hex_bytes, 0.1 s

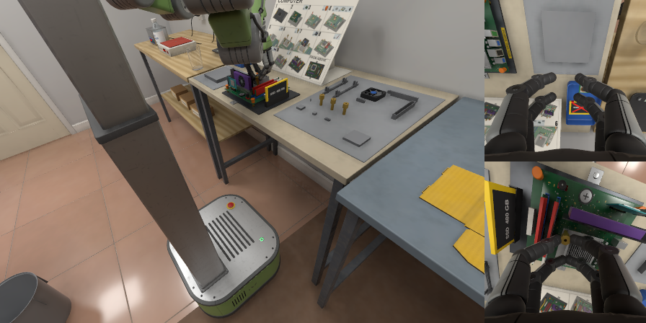R 29 317 839, 0 100 0, -79 0 61, 9, tips 18 -12 146, 18 13 146, -18 6 143, -18 -5 143. L -90 241 1114, 0 100 0, -56 0 83, 28, tips 18 22 146, 18 -22 147, -18 -23 147, -18 22 146. Base. Camera 1193, -9 66 74, 99 13 0

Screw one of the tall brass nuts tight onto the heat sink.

805802819800800800FFF800800800800800800800800800800800800800800800800800800C7A800800800800800800800800800800800800800800800
